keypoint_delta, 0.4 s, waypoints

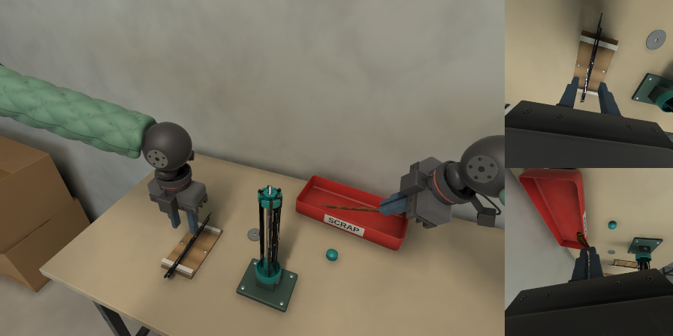R 264 418 423, -37 81 45, -34 33 -88, 4. L -159 492 449, 0 100 0, 93 0 -38, 36. Camera 1322, -1 60 80, 100 2 0

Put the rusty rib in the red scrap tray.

R562590620440475479436459488 L500500500500501500500501500
